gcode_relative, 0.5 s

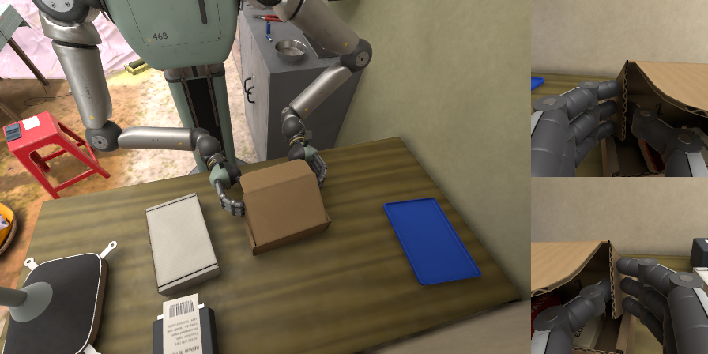R 517 67 105, 96 28 -1, 28 -96 0, 3, tips 0 -12 144, 23 6 144, 0 8 147, -23 8 146. L 498 275 103, 100 -8 0, -8 -100 0, 2, tips 0 11 145, 23 -8 144, 0 -10 148, -23 -9 146. Base. Camera 814 38 674, -54 16 -82, 25 97 2

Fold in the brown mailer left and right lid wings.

T1 G91 G1 X-37.4 Y-4.0 Z3.7 A0.0 B0.0 C0.0 S34.6
T1 M100 (thumb) 0.0 -15.1 0.6
T1 M100 (index) 0.0 20.5 2.5
T1 M100 (middle) 0.0 18.3 0.1
T1 M100 (ring) 0.0 18.6 1.0
T2 G91 G1 X-37.5 Y-3.5 Z3.0 A0.0 B0.0 C0.0 S33.0
T2 M100 (thumb) 0.0 16.7 0.1
T2 M100 (index) 0.0 -21.1 2.6
T2 M100 (middle) 0.0 -17.6 -1.0
T2 M100 (ring) 0.0 -18.5 1.3
